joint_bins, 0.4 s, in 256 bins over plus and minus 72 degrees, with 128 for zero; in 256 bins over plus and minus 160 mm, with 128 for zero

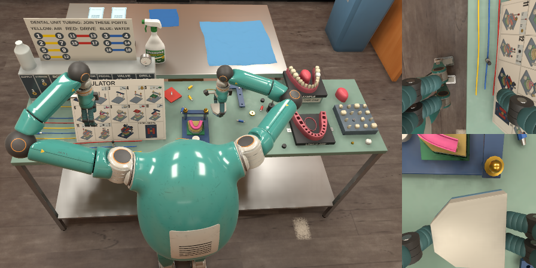R joints 83 71 -55 118 -85 97 -111, 415 -218 125, 0 0 -100, 100 -6 0, 59, tips 0 -38 140, 12 38 140, -12 38 140. L joints 99 106 -45 124 -52 110 45, 286 334 310, 0 0 -100, 99 -13 0, 53, tips 0 36 145, 12 -34 147, -12 -35 147. Torso joints 462. Base. Camera -619 120 1387, 57 -15 -81, -17 -98 6

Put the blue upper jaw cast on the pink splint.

136 105 122 129 125 130 159 89 128 128 128 128 128 128 128 128 128 128 128 128 128 128 128 128 108 128 128 128 128 128 128 128 128 128 128 128 128 128
